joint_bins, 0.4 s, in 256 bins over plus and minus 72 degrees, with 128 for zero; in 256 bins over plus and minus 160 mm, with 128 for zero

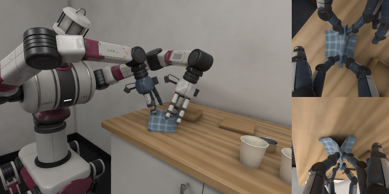R joints 149 -11 81 75 -75 -69 -37, 603 218 72, 32 23 -92, -55 83 2, 0, tips 0 -9 146, 23 87 141, 0 9 148, -23 79 145. L joints 148 33 61 63 -45 -103 -30, 670 258 71, -31 -19 -93, -56 83 2, 1, tips 0 13 146, 23 -94 136, 0 -6 148, -23 -91 138. Torso joints 62. Camera 1054 -347 315, -64 72 -25, 74 67 5

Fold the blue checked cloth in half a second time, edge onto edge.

135 129 131 138 119 140 144 0 128 128 128 128 128 128 128 128 128 128 128 128 141 135 127 144 117 128 136 0 128 128 128 128 128 128 128 128 128 128 128 128 128
